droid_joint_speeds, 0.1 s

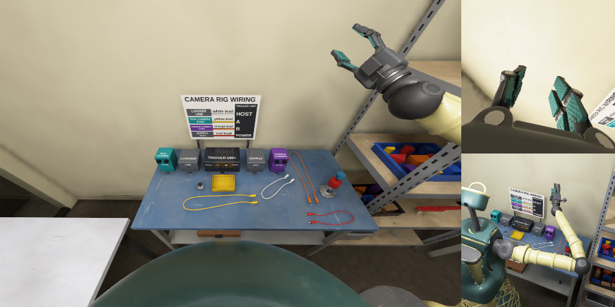R joints 136 88 61 132 -9 23 30, 675 -348 684, 87 37 33, 20 35 -92, 55. Torso joints 732. Base. Camera 131 -1 782, 70 0 -72, 0 -100 0

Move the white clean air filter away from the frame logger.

[-0.27, -0.41, 0.02, -0.13, -1.04, -0.39, 0.13, 0.51, 0.000, 0.000, 0.000, 0.00]
